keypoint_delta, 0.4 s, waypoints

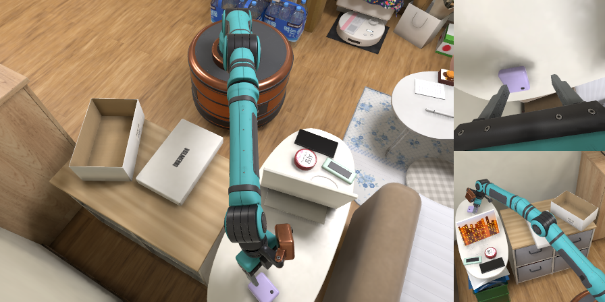R 110 882 136, 29 90 -31, 72 0 69, 80. Camera 1580, 0 86 51, 100 0 0

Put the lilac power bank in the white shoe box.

R483517472520477471527476463
